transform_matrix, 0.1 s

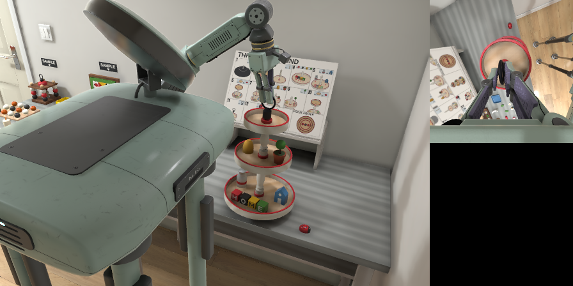R 547 -157 425, 8 -17 -98, -94 31 -13, 13. Base. Camera -427 -422 816, 79 36 -49, 42 -91 1
matrix: -0.324 -0.943 0.080 0.547 -0.936 0.307 -0.175 -0.157 0.140 -0.132 -0.981 0.425; gripper: 0.013
base: 0.000 0.000 0.000

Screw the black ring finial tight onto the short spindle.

matrix: -0.735 -0.674 0.079 0.548 -0.675 0.716 -0.176 -0.157 0.062 -0.182 -0.981 0.425
